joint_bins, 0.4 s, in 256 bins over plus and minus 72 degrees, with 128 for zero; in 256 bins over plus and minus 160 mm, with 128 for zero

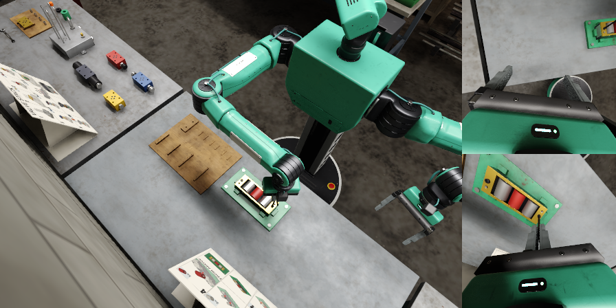R joints 93 3 -87 89 -87 94 -139, 515 117 129, 0 -1 -100, -71 70 0, 4. L joints 99 113 -78 141 -83 75 11, 359 439 196, 49 -15 -86, -31 -95 -1, 110. Torso joints 600. Base. Camera 917 257 1084, -38 -33 -86, -69 72 2

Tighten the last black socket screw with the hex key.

127 128 128 128 127 128 115 0 128 128 128 128 128 128 128 255 128 128 128 128
